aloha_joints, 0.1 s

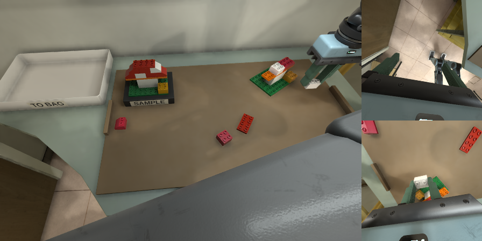R joints 135 90 -100 116 -88 94 40, 389 -479 117, 0 1 -100, 25 97 1, 30. L joints 28 99 8 137 101 -87 47, 332 374 137, 0 0 -100, 0 -100 0, 110. Torso joints 368. Base. Head -20 58. Camera 193 -24 454, 50 -18 -85, -34 -94 0
[0.481, 1.731, 0.140, 2.387, 1.754, -1.523, 0.828, 1.00, 2.358, 1.577, -1.752, 2.021, -1.532, 1.644, 0.701, 0.28, 0.368, 0.000, 0.000, 0.000, -0.349, 1.013]

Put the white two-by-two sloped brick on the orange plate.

[0.483, 1.730, 0.139, 2.388, 1.754, -1.524, 0.828, 1.00, 2.326, 1.489, -1.737, 1.882, -1.536, 1.617, 0.954, 0.00, 0.368, 0.000, 0.000, 0.000, -0.349, 1.013]
